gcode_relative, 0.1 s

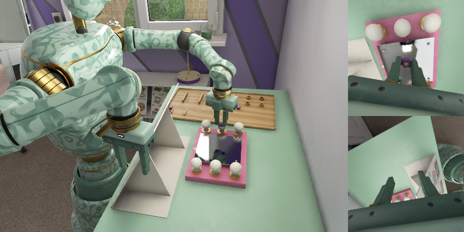R 398 -374 279, 0 1 -100, -98 18 0, 53. L 567 60 126, 0 -2 -100, 93 -37 1, 22. Base. Camera 625 -780 700, -24 81 -54, 97 24 -7

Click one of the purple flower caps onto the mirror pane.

T2 G91 G1 X0.0 Y0.0 Z0.0 A0.0 B0.0 C0.0 S0.0
M100 (base) -17.3 1.8 0.1
